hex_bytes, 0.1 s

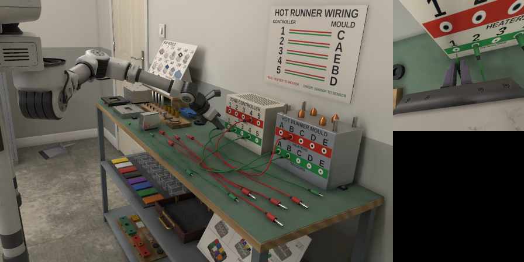R 113 442 1373, 60 71 37, 51 2 -86, 11. Base. Camera 505, 1 32 95, 100 -3 0

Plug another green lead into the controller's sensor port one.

8257FC8147EA7E5814FEE800800800
